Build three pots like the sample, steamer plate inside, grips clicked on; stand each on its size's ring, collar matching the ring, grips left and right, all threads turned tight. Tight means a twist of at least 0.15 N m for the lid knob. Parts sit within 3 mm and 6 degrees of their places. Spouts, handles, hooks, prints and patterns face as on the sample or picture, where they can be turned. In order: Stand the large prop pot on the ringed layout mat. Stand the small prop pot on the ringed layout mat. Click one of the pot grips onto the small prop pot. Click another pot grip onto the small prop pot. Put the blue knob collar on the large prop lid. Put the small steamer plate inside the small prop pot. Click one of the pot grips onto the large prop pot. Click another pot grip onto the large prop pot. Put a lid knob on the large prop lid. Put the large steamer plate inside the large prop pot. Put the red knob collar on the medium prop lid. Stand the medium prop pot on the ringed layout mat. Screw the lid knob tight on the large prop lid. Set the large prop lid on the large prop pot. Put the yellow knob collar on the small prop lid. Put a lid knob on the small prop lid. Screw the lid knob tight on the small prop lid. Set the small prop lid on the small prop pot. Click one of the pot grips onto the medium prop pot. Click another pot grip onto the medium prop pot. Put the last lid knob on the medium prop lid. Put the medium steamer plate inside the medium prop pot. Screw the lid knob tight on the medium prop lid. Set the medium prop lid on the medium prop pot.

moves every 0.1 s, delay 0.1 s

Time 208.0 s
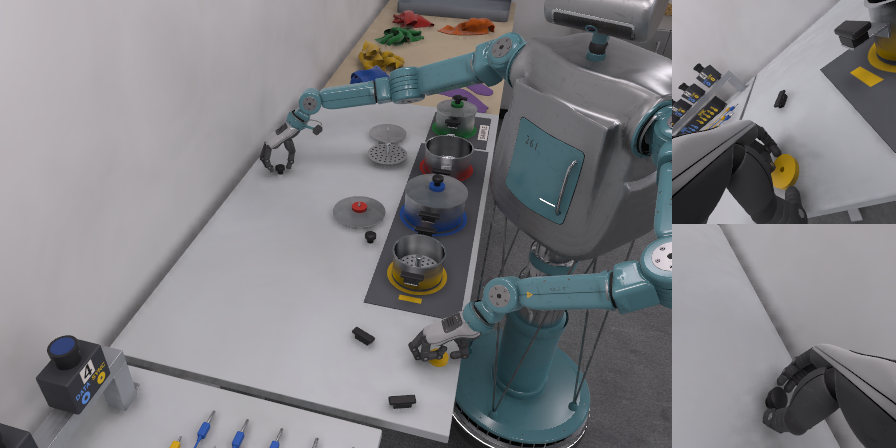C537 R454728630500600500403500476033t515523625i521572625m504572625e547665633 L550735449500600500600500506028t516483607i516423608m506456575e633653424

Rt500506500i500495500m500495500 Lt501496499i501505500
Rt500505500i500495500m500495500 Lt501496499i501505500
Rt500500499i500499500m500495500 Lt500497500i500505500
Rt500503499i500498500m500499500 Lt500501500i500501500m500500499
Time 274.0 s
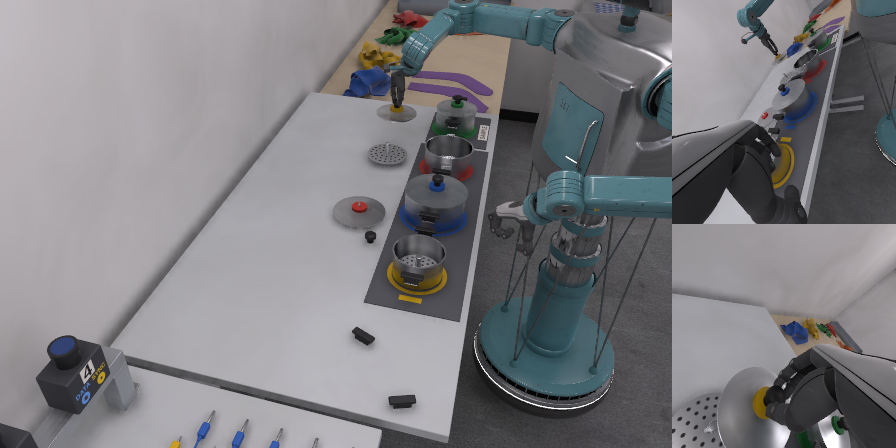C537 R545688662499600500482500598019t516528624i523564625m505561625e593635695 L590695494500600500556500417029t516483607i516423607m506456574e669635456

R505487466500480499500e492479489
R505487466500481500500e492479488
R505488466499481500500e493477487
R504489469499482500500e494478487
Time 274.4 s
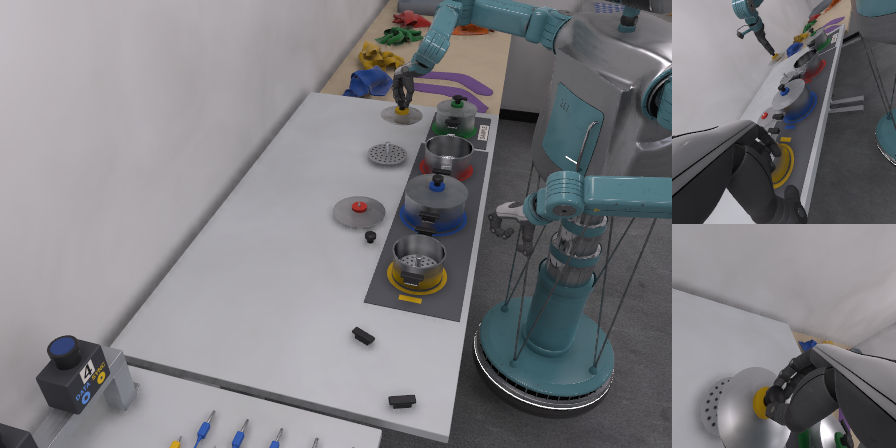C537 R547683648500600500455500589019t516528624i524564625m505561625e590627691 L590695494500600500556500417029t516483607i516423607m506456574e669636456

R503491476500486500500e496482490
R502495484500491500500
R501497492500495500500
hold
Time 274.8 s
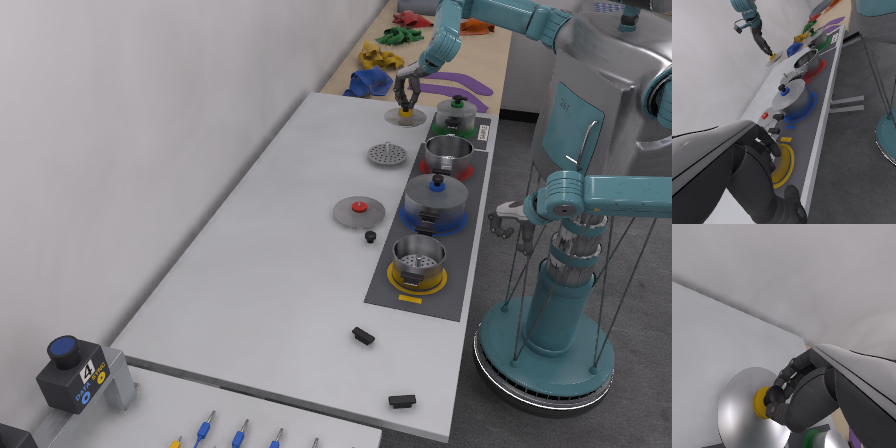C537 R548680639500600500439500579019t516528624i524564625m505561625e588620686 L590695494500600500556500417029t516483607i516423607m506456574e669635456

hold
hold
Rt504532486i496475489m500489495 B500501499
B501506498
Ri500476490 B503514496
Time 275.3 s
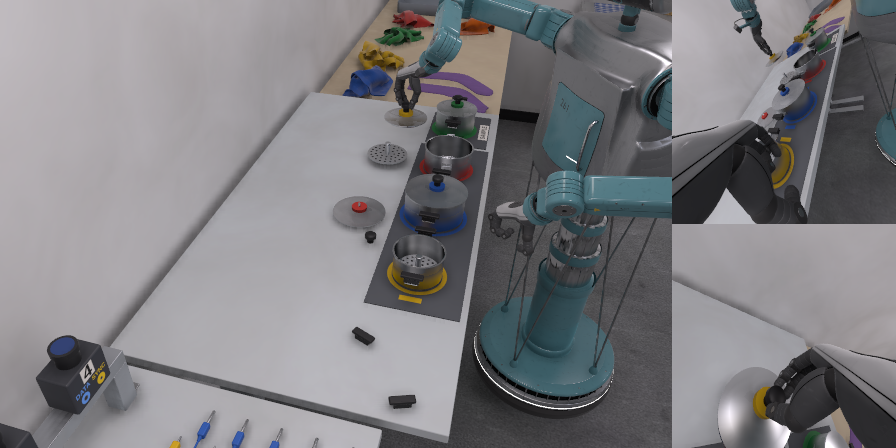C537 R548680639500600500439500579019t516528624i520565625m504561625e588620686 L590695494500600500556500417029t516483607i516423607m506456574e669635456

Ri505478491m502492496 B505523494
Rt498533486i503477490m502494497 B507530492
Rt498533486i498475489m501493497 B509537489
B510543487
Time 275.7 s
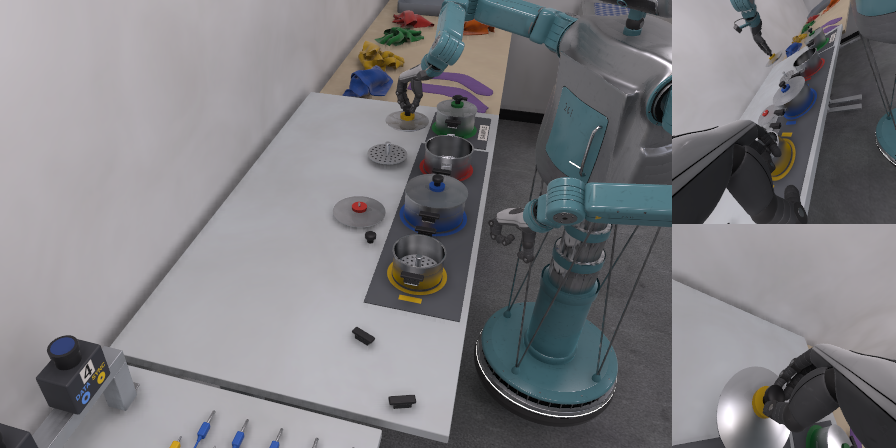C537 R550680632500600500440500580019t519528624i523565625m505560625e590620679 L588695486500600500555500416029t516483607i516423607m506456574e667635447

B512548486
Rt501532487i500476491m500490496 B513553485
B514558484
B515562482
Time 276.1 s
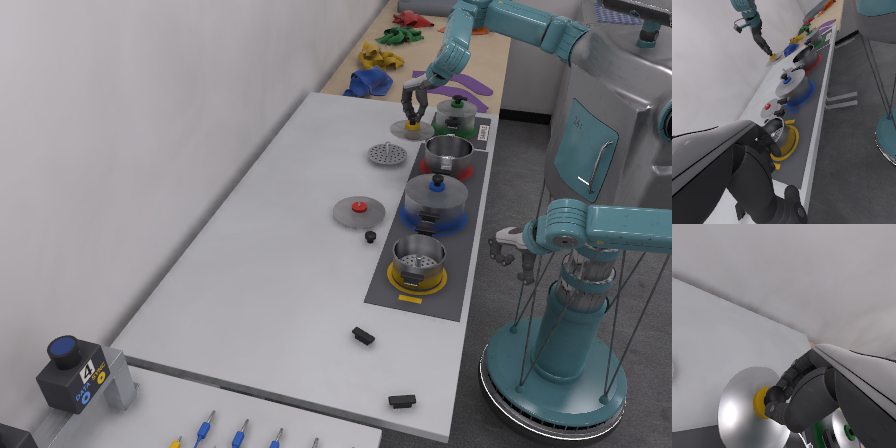C537 R551680616500600500444500583019t518528624i519565625m504560625e593620661 L584695469500600500551500414029t516483607i516423607m506456574e661635427

B516565481
B516567481
Rt499532487 B516568480
B517569480
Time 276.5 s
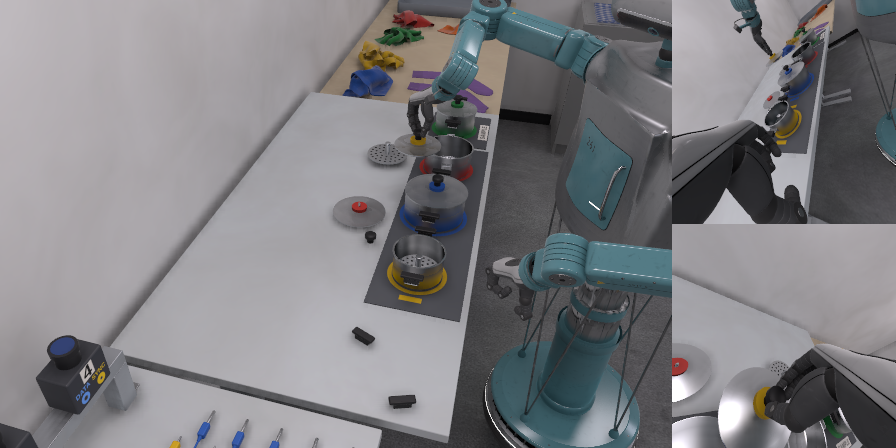C537 R553680594500600500448500586019t518528624i519565625m503560625e597620637 L577695445500600500546500411029t516483607i516423607m506456574e652635399

B517569480
B517568481
B516565481
B515562482
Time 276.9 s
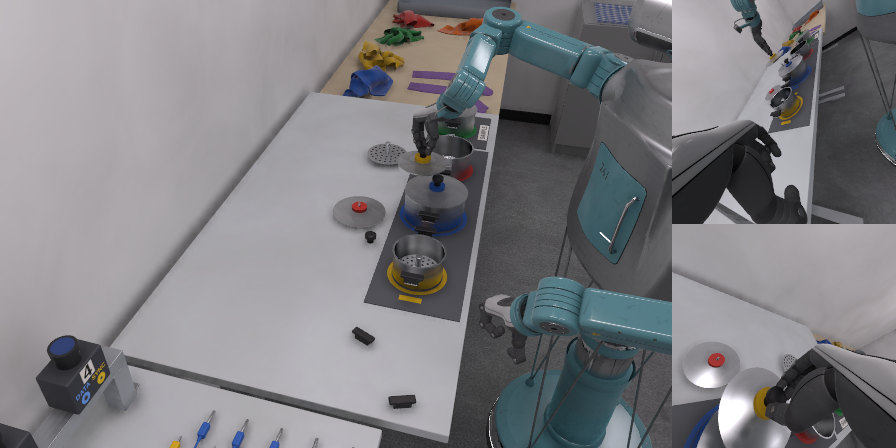C537 R553680570500600500454500589019t516528624i519565625m503560625e600620611 L568695421500600500541500409029t516483607i516423607m506456574e640635370

B514559483
B513555484
B512550486
B510544487
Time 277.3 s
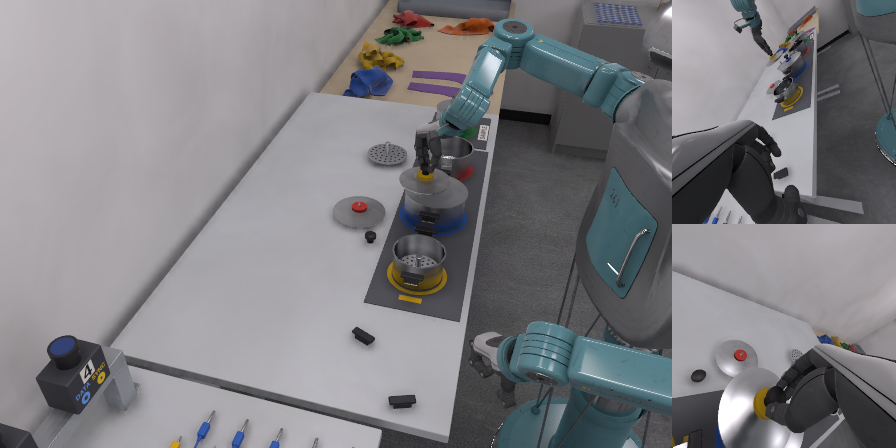C537 R552680550500600500458500591019t516528624i519565625m503560625e601620588 L559695400500600500536500407029t516483607i516423607m506456574e628635346

Rt499532486i501476490 B509538489
B507531491
B506524493
B504517495
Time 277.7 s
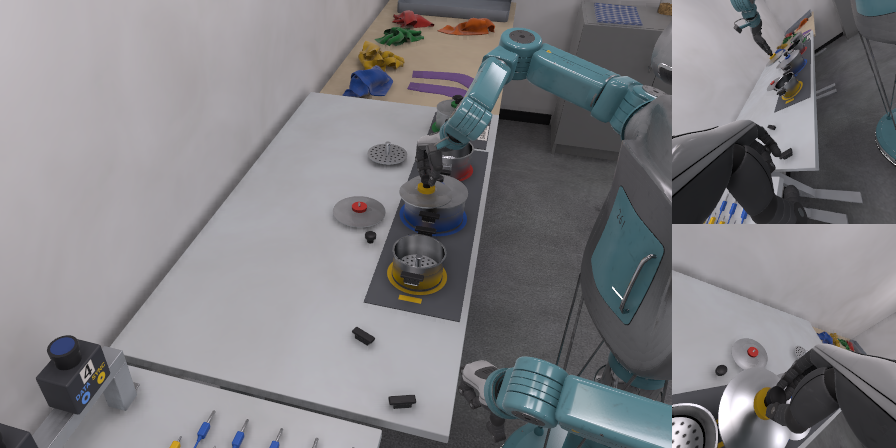C537 R551680537500600500461500592019t515528624i518565625m503560625e601620573 L553695386500600500533500406029t516483607i516423607m506456574e620635330

B502509498
hold
hold
hold
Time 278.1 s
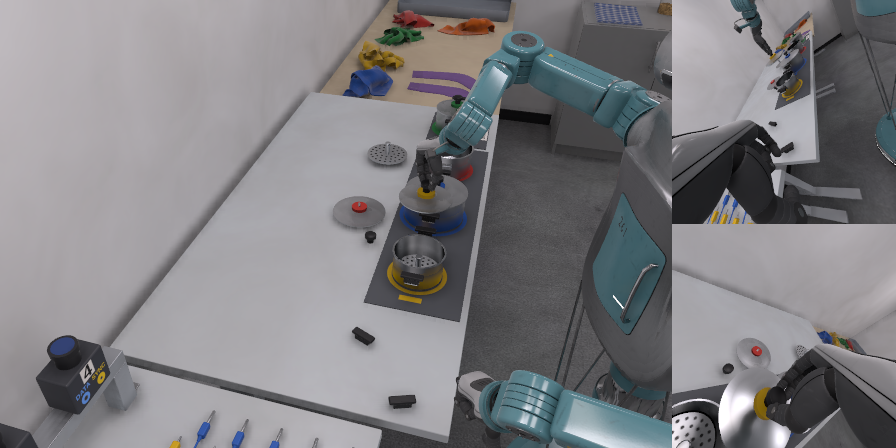C537 R550680533500600500462500593019t515528624i518565625m503560625e601620569 L551695383500600500532500405029t516483607i516423607m506456574e617635325

hold
hold
hold
Rt499532487m502490495
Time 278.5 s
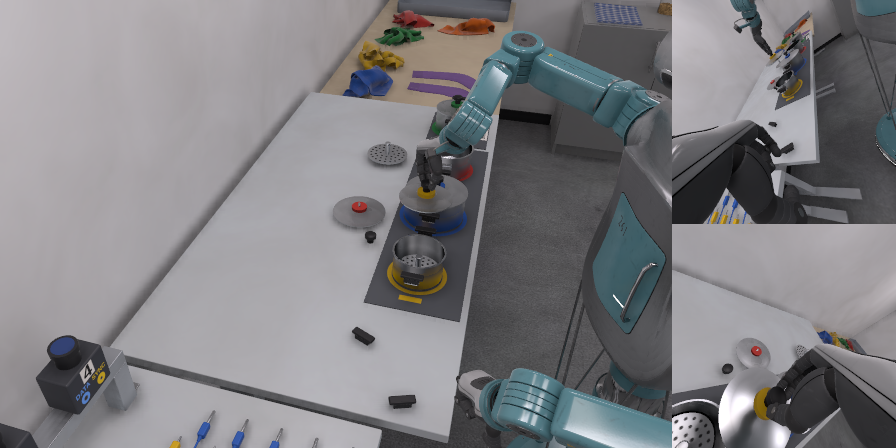C537 R550680534500600500462500593019t515528624i518565625m503560625e601620569 L551695383500600500532500405029t516483607i516423607m506456574e618635326

R500497500
R500491500
R500480500e503488500
R500467500e505473497
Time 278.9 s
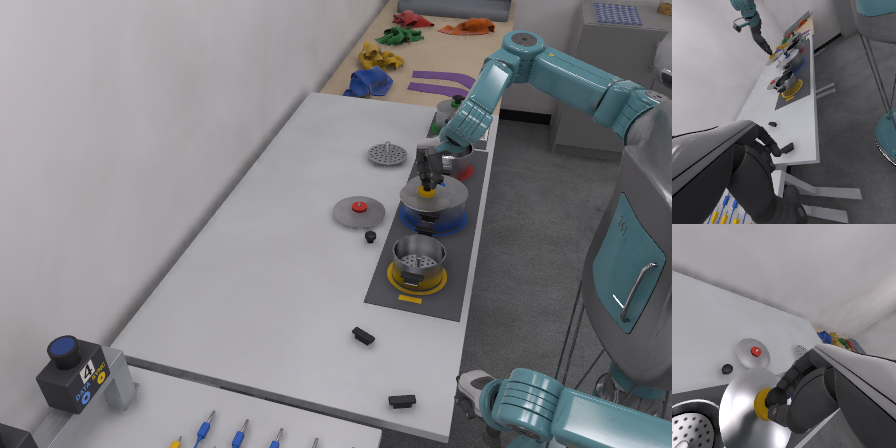C537 R550678534500600500462500593020t512528624i518564625m504561625e601619569 L551695383500600500532500405029t516483607i516423607m506456574e618635326

R501455499500499500500e509459494
R502448498500497500500e513458494
R505446495500495500500t505532487e515463495
R511451489500494499500e514468494
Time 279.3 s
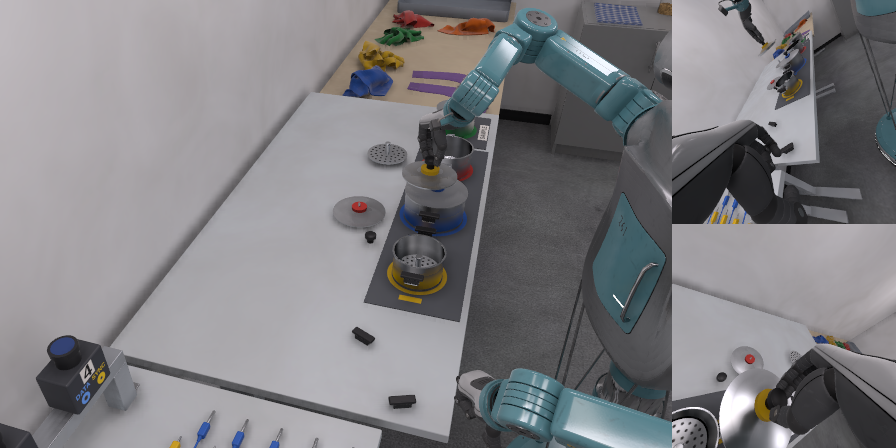C537 R550661533499600500460500592020t509528624i518564625m504562625e605605568 L551695383500600500532500405029t516483607i516423607m506456574e617635326

R516465482500493499500t507532487e508480494
R520485474500493500500
R520509471500494500500
R515530472500493500500
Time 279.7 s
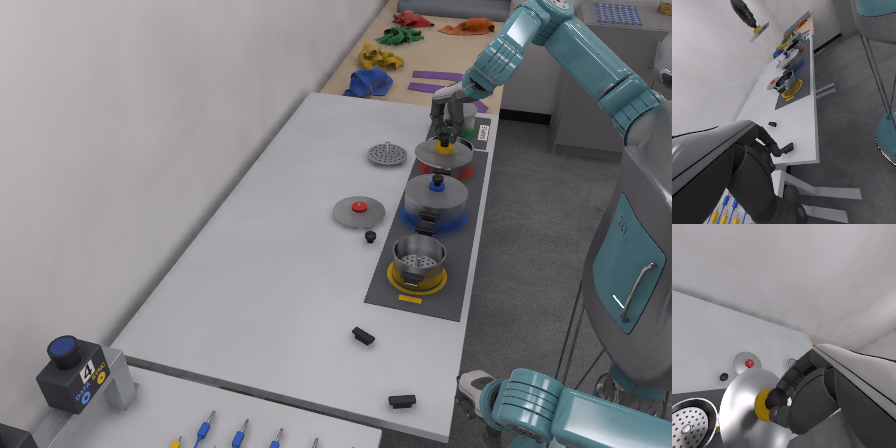C537 R557647526500600500452500588020t510528624i518564625m504562625e608596565 L551695383500600500532500405029t516483607i516423607m506456574e618635326

R507545477500492499500t507533487
R497552484500492500500
R488554490500492500500e481520493
R481554496499492500500e483524494
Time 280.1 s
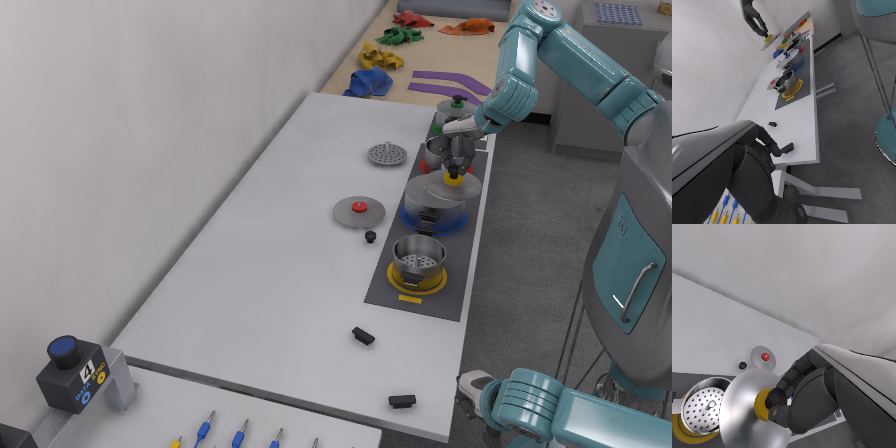C537 R560663516500600501443499582020t511528624i518564625m504561625e601601561 L551695383500600500532500405029t516483607i516423607m506456574e618635326

R478550500499492500500e486524496
R477544504500493500500
R479534505500494500500
R484523504500496501500
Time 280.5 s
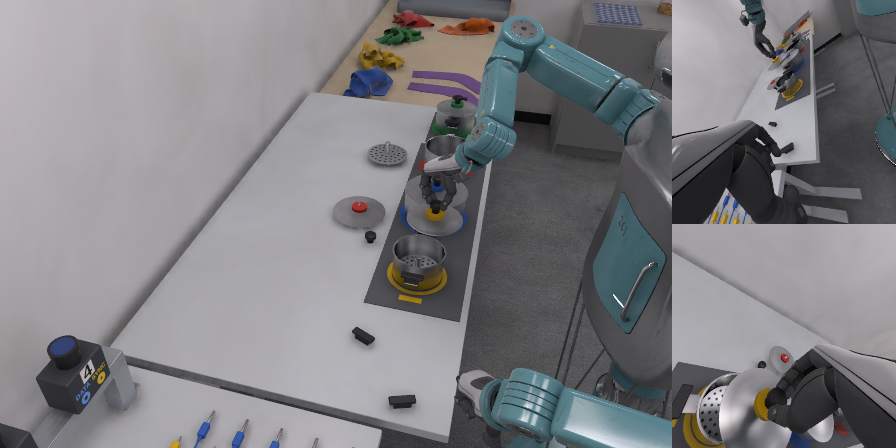C537 R551684516500600500434500575020t512527624i518564625m504561625e595610559 L551695383500600500532500405029t516483607i516423607m506456574e618635326

R491513503500498501500t506533486
R496505501
hold
hold
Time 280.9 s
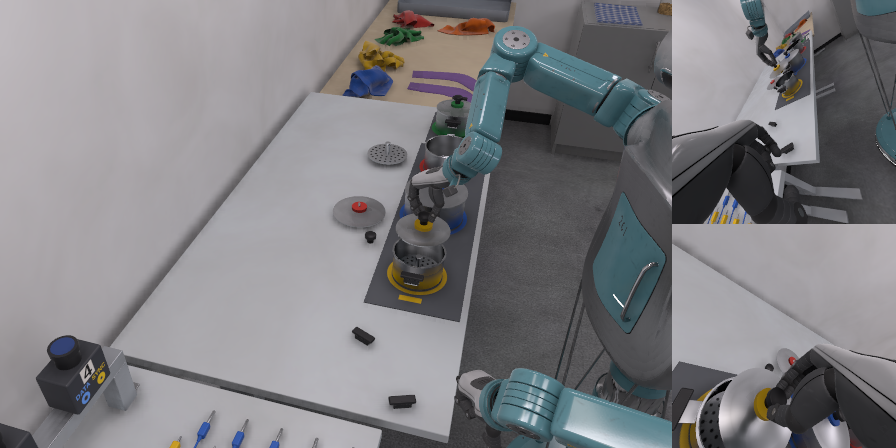C537 R547691517500600500431500572020t514527624i518564625m504561625e593615559 L551695383500600500532500405029t516483607i516423607m506456574e618635326

hold
Rm500491496
hold
R500499500
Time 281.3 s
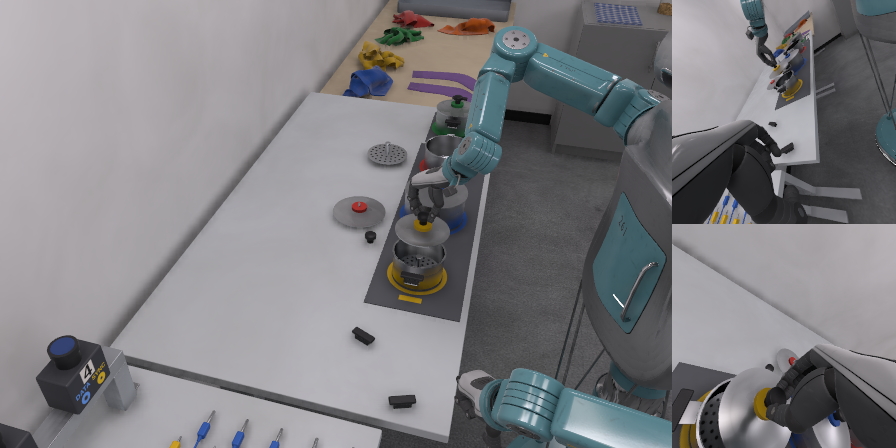C537 R547691517500600500431500572020t515527624i518564625m504560625e593615559 L551695383500600500532500405029t516483607i516423607m506456574e618635326

hold
hold
hold
R499505498
R498511495
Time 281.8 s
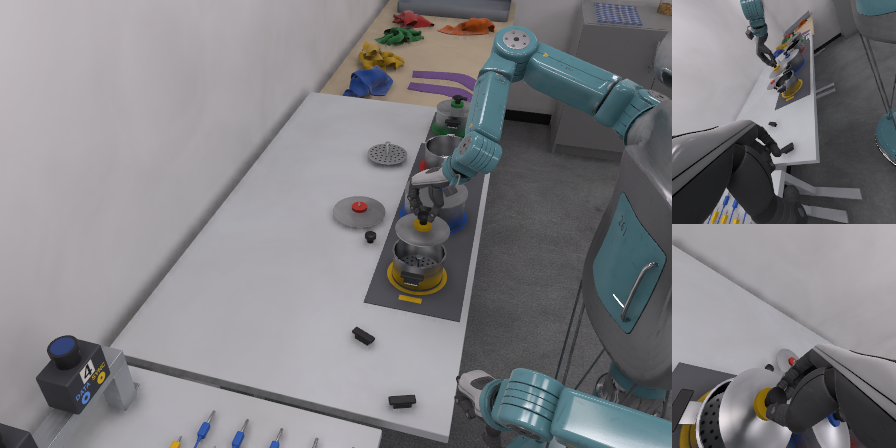C537 R547691517500600500431500572019t515528624i518564625m503560625e593615559 L551695383500600500532500405029t516483607i516423607m506456574e618635326

R497520492
R497525491
R498522493e492511492
R499515498e496506496
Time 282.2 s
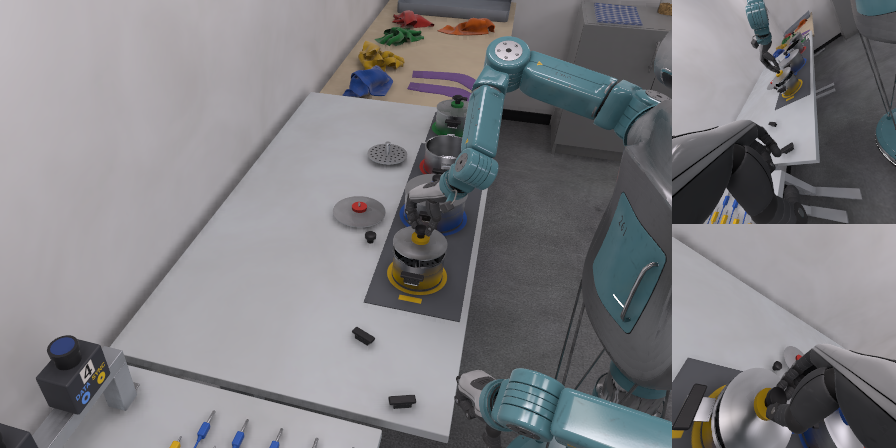C537 R546700513500600500431500572019t515528624i518564625m503560625e590619556 L551695383500600500532500405029t516483607i516423607m506456574e618635326

R500511500e498503498
R500508500t502533486m501492497
R500505500
hold
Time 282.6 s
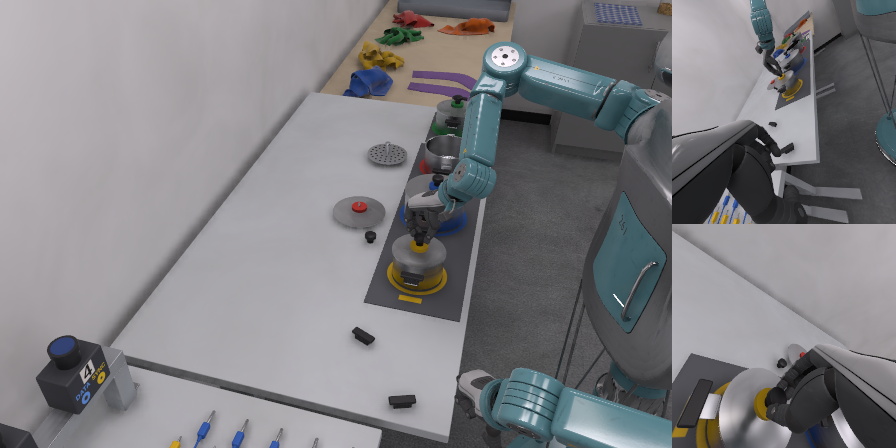C537 R545704513500600500431500572019t514528624i518564625m503560625e588621554 L551695383500600500532500405029t516483607i516423607m506456574e618635326

hold
Rt501517495i502488496m501496498
Rt501500500i500499500m500499500
Rt500499500i499501500m500501500
Rt500499500i499501500m500502500
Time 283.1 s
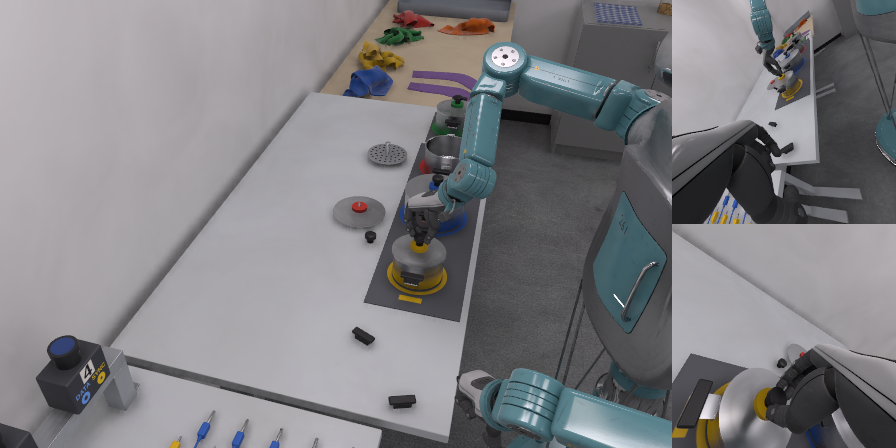C537 R545704513500600500431500573022t515526624i518565625m503561625e588621554 L551695383500600500532500405029t516483607i516423607m506456574e617635326

Rt500499500i499502500m500503500
Rt500498500i499502500m500503500
Rt500493500i501509500m500512500
Rt500494500i503509500m501510500
Rt501497500i503505500
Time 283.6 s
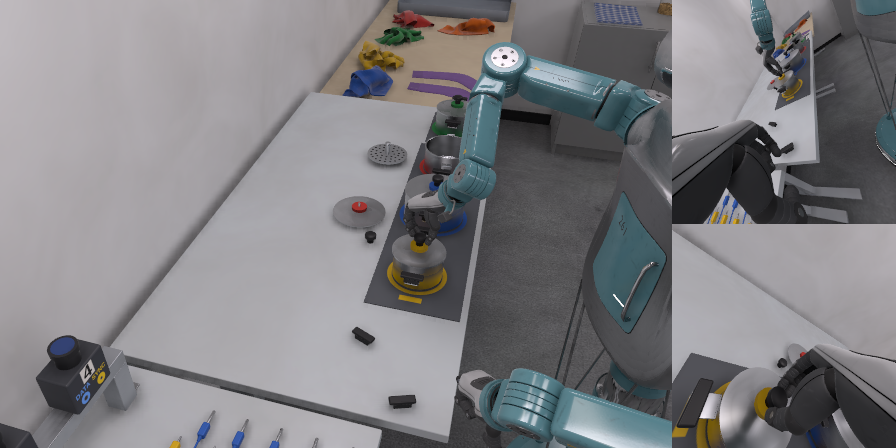C537 R545704513500600500431500572031t514523624i517570625m502567625e588622554 L551695383500600500532500405029t516483607i516423607m506456574e618635326

Ri502500500
Ri501498500m501500500
Rt500501500
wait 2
Lt501501501i499499503m500500501
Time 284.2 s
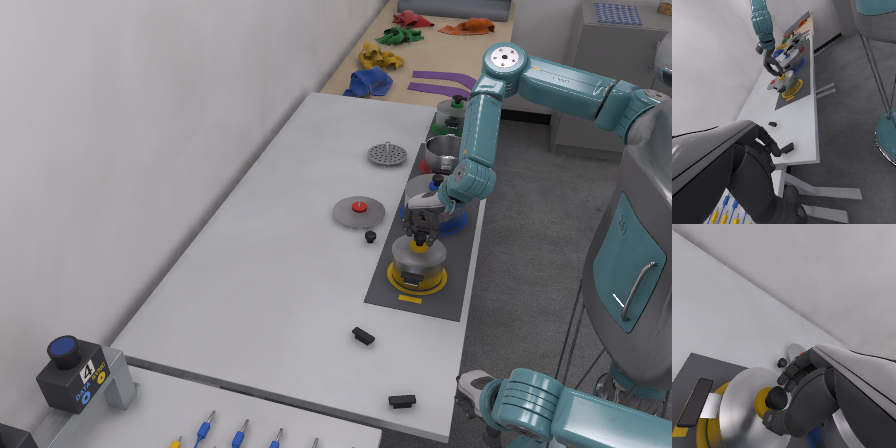C537 R545704513500600500431500572038t515520624i521573625m504573625e588622554 L551695383500600500532500405029t516483607i516423607m506456574e618635326

Lt502505508i499493511m500499512
Lt503514515i501483516m499490532
Lt500522515i504478513m498461546
Lt498523507i505484506m499441536
Lt498514501i502494501m499457516
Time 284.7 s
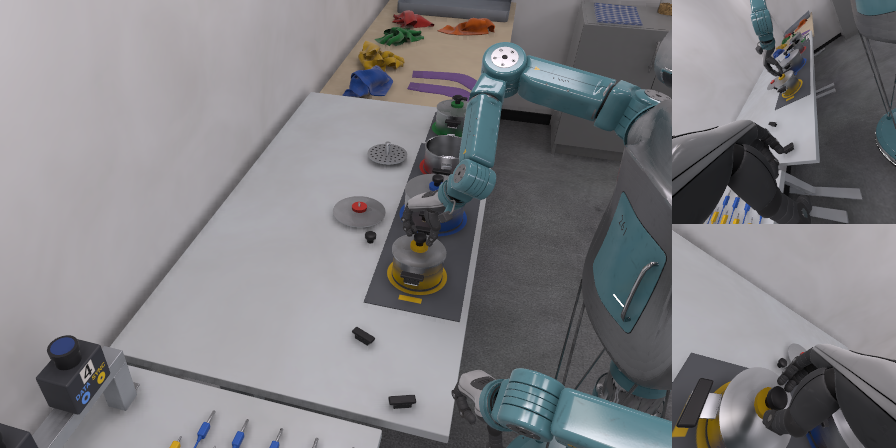C537 R545704513500600500431500572038t515520624i521573625m504573625e588622554 L551695383500600500532500405059t518498623i517403624m505444610e618635326

Lt498506498i502497499m500475501
Lt499502499m500489499
hold
hold
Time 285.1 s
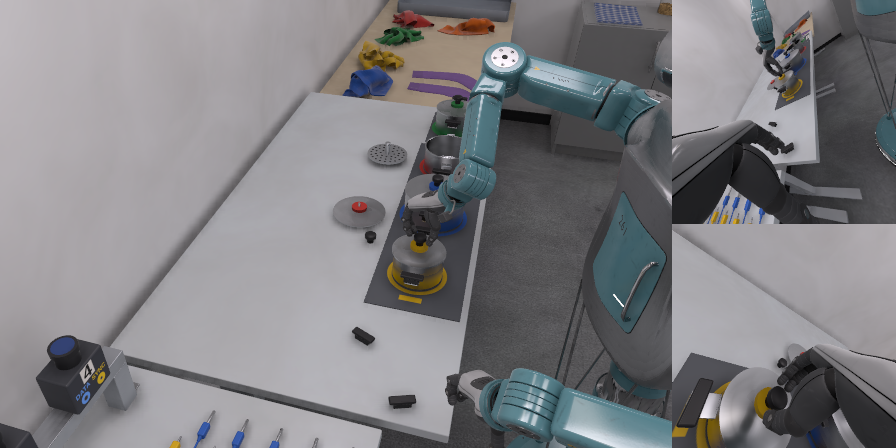C537 R545704513500600500431500572038t515520624i521573625m504573625e588622554 L551695383500600500532500405096t515512623i520398625m504397625e618635326

hold
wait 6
Re501506503
R500500499e504520511
Re506532513
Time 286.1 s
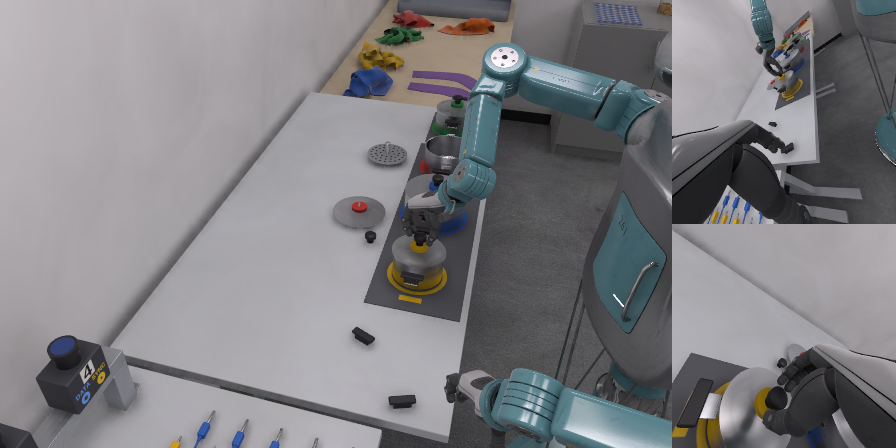C537 R545704513500600500431500572038t515520624i521573625m504573625e588622554 L551695383500600500532500405096t515512623i521398625m504394625e618635326

Re507534512
Re508533510
Re508533507
Re509533506
